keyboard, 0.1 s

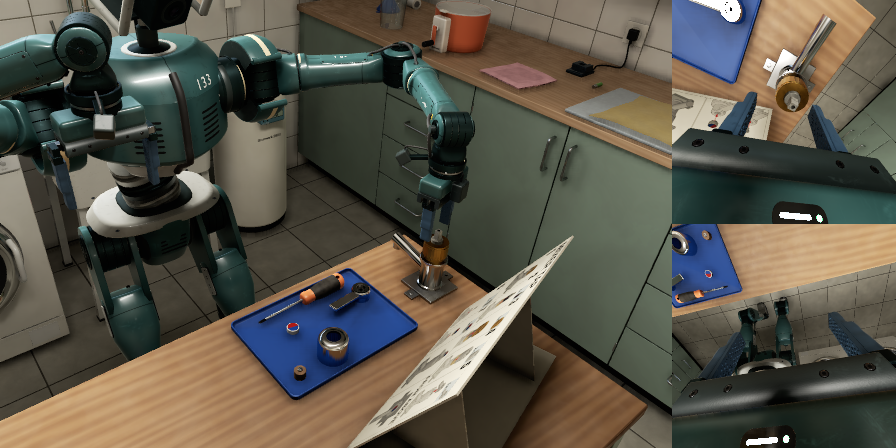R -299 454 720, 0 100 0, -79 0 -62, 110. L 229 658 948, 0 100 -2, 60 2 80, 68. Base. Camera 821, 3 57 82, 100 -5 0

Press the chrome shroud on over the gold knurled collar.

L> a14 r3 s15
